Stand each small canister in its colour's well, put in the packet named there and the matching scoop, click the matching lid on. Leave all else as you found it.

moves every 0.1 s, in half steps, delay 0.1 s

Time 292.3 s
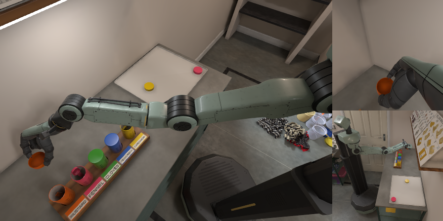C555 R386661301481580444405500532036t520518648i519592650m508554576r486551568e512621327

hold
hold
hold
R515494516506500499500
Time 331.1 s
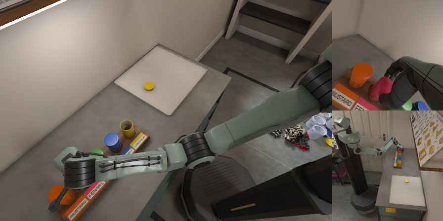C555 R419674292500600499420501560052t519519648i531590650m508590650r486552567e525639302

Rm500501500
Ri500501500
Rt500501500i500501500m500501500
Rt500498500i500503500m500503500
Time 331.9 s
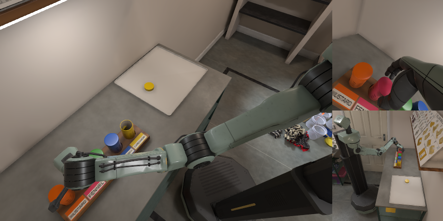C555 R419673292501600499420501560069t519512649i531600650m508599650r487550572e525639302

Ri500499500r500499506
Rt500501500r500499504
Rr500499502
Rt500501500
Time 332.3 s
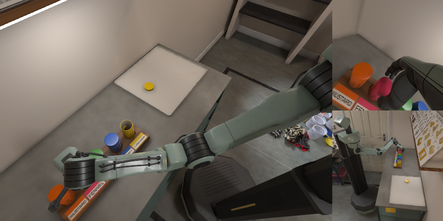C555 R419674292501600499420501560068t520512649i531599650m508599650r487549579e525639302

Rr500500501
hold
hold
hold
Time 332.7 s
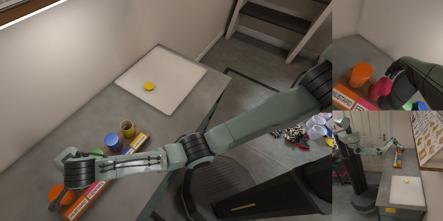C555 R419674292501600499420501560067t520513649i531599650m508599650r487549580e525639302

hold
hold
hold
hold
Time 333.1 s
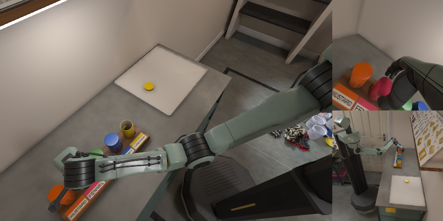C555 R419674292501600499420501560067t520513649i531599650m508599650r487549580e525639302

hold
hold
R500496500
R502480501t500498500i500502500m500502500
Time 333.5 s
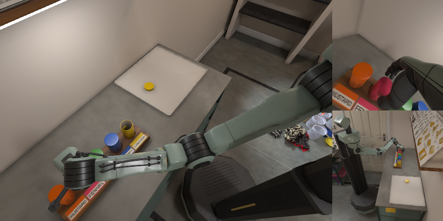C555 R419674292501600499420501560067t520513649i531599650m508599650r487549580e525639302

R502458504
R507440517500504500500
R514432535500506500500
R528440564500508500500
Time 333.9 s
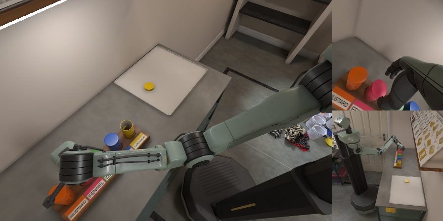C555 R420663295500600499421501562071t520511649i531601650m508601650r487549580e524637302

R539456593501510498500
R546476610500512497500
R550490615500512497500
R550500618501510498500
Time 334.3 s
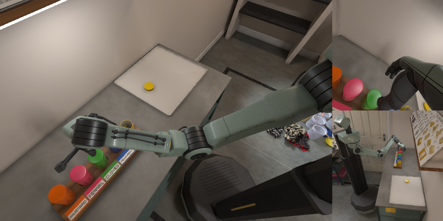C555 R427655312500600499425501567071t520511649i531601650m508601650r487549580e525642310

R550506618501510498500
R550512618501512498500
R550516618501512498500
R550518618501512498500
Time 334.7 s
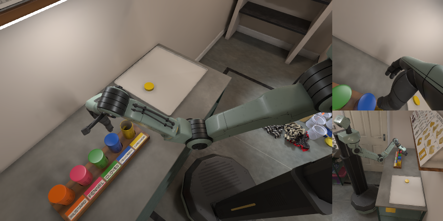C555 R440656341499600499432501573071t520511649i531601650m508601650r487549580e531651323

R552518616501512498500
R550522615501512498500
R550522615501512498500
R550524615501512498500
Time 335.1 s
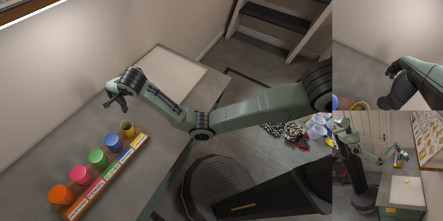C555 R451661367500600499439501579071t520511649i531601650m508601650r487549580e537658335

R548526614501512498500
R548528614503512500500
R548532611502512501500
R549536610500510500500
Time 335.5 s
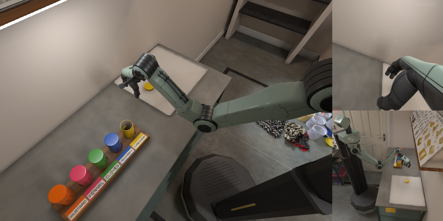C555 R462667393500600499446501584071t520511649i531601650m508601650r487549580e545662347

R548542608500510500500
R545548604502512501500
R543554598503512500500
R536558580503510500500
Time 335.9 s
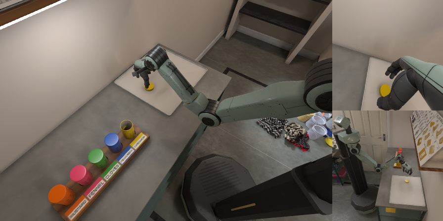C555 R472677416500600499453501588071t520511649i531601650m508601650r487549580e553665356

R527554559502508501500
R514544532
R503532512
R500516503503502500500
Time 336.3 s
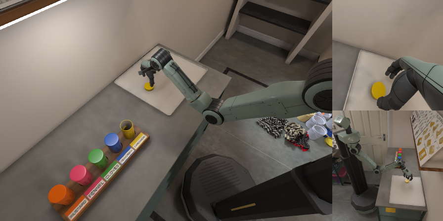C555 R477688427500600499457501590071t520511649i531601650m508601650r487549580e558667360

hold
hold
hold
hold
R500510500
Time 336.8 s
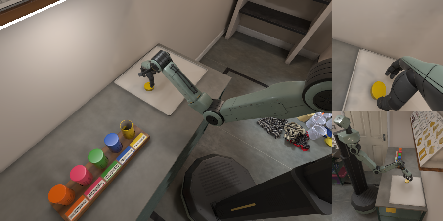C555 R477689428500600500458500591071t520511649i531601650m508601650r487549580e559668359

R500522500
R500534500
R500540500
R500538500
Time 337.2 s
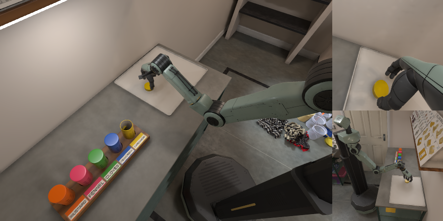C555 R477695428500600500458500591071t520511649i531601650m508601650r487549580e560669358

R500530500
R500520500
R501512498
hold
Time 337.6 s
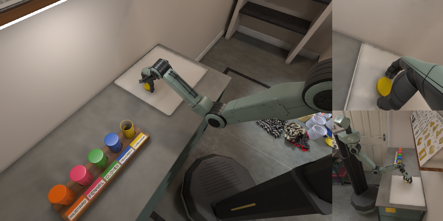C555 R477700428500600500458500591071t520511649i531601650m508601650r487549580e562670357

R500502500
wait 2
Rt500503500i500499500m500498500
Rt500506500i500495500m500495500
Rm500495500
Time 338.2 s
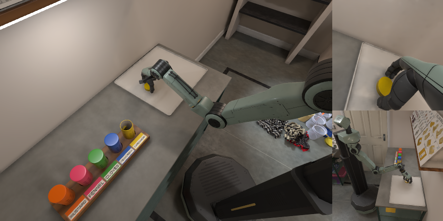C555 R477701428500600500458500591069t520512649i531601650m508600650r487549580e562670357

Rt500505500i500495500m500495500
Rt500504500i500495500m500495500
Rt500504500i500495500m500495500
Rt499499500i500495500m500499500
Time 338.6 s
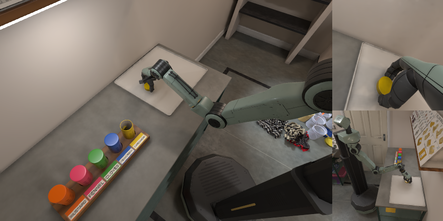C555 R477701428500600500458500591057t520518649i531594650m508594650r487549580e562670357

Ri500499500m500499500
Rt501517498i499493499m500492498r500500498
Rt503535492i499485497m499484495r500500496
R501498498t504546486i498478495m499478493
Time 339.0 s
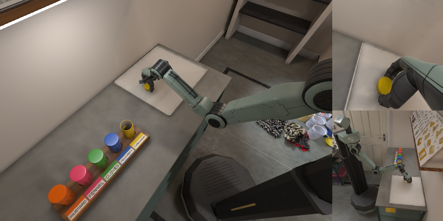C555 R477701428500600500458500591053t520519649i531591650m508592650r487549579e562670357

R501486496499498502500r500500496
R497470488502496501500t504545486i498476494m499476492r500500497
R489450460503492502500r500500497
R484440429503486502500r500501497
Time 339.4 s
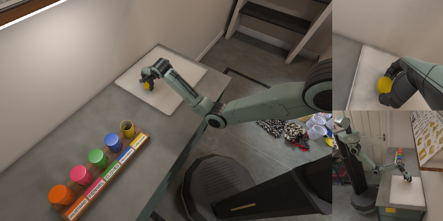C555 R476696425499600501456499590051t520521649i531591650m508592650r487549574e562670357

R478438408506482502500
R475442395508480503500i497477495r500501497
R474446390506478505500
R475448388505476504500m500477493r500501497
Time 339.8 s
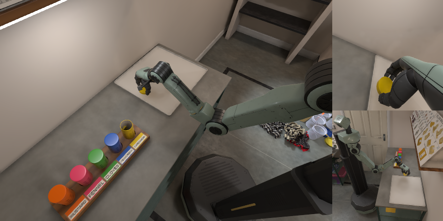C555 R471683405496600506444493583051t520520649i531590650m507591650r487550570e561672349

R475448388505476504500
R473448387504476505500
R472450388504476505500
R474450390505478506500
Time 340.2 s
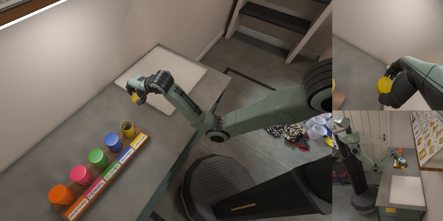C555 R465671380491599509431487571051t520520649i531590650m508591650r486551568e560673341

R476452396504480505500
R480458409502482504500
R484470437500488503500
R490484463499494502500
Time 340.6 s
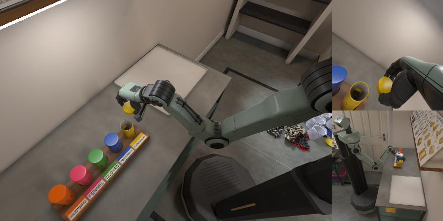C555 R460662359485598511422481560051t520520649i531590650m508591650r486551568e556672333

R497492483
hold
hold
hold
R498506489
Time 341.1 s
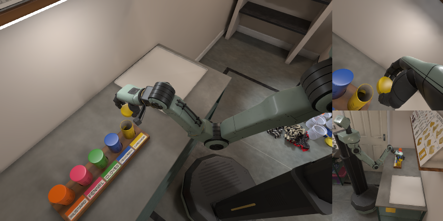C555 R460660356485598511421481559051t520520649i531590650m508591650r486551568e555671331

R497512473
R496520458
R498524449
R497530456
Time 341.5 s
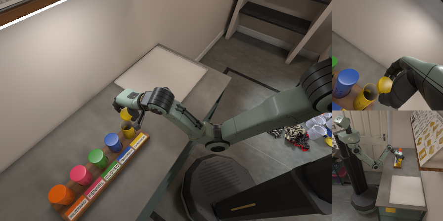C555 R459663350485598511421481559051t520520649i531590650m508591650r486551568e556672328

R498530472
R501526486
R501520496
R496512502
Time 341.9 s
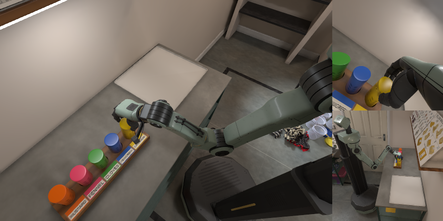C555 R459669343485598511421481559051t520520649i531590650m508591650r486551568e559674325

R494506505
R491504506498500499500
R490502507497500498500
R491502509494500491500
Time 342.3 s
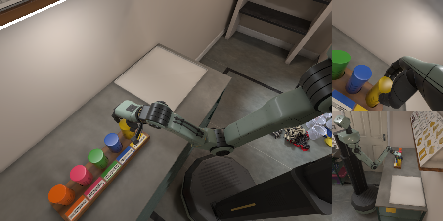C555 R457671344485598510421482559051t520520649i531590650m508591650r486551568e559674326

R493504507491500486500
R494504505487500483500
R498506503487500483500
R501510498491500489500
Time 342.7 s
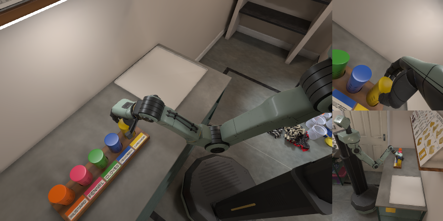C555 R456672345495600503420494560051t520520649i531590650m508591650r486551568e553671328

R505514496
R504518498
R501524498
R500530500
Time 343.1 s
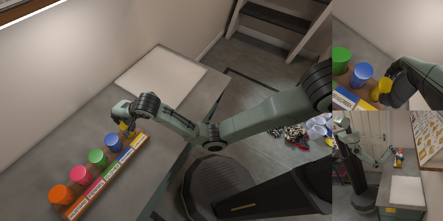C555 R457674345499600499420500560051t520520649i531590650m508591650r486551568e552670329

R500536500
R500524500500500497500
R500514500
R500504500
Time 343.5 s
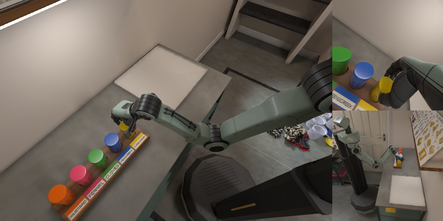C555 R457675345498600500420499560051t520520649i531589650m508591649r486551568e553670329

R501494498
R501494498
hold
hold
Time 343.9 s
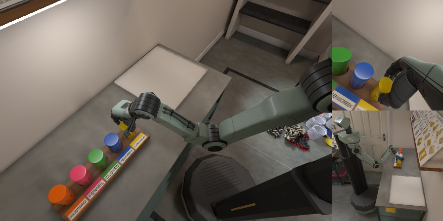C555 R457674344500600499420500560051t520520649i531590650m508591649r486551568e552670328

hold
hold
hold
Rt503535491i498483496m500482495r500501500
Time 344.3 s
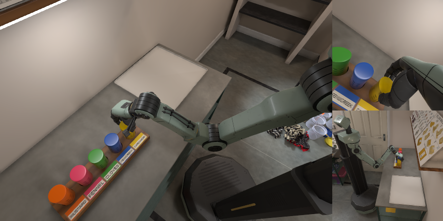C555 R457674344500600499420500560051t520520649i531590650m508591649r486551568e552670328

Rt501512498i499494499m500494499
Rt500499500i500501500m500500501r500499500
Rm500501500r500499500
Ri500501500
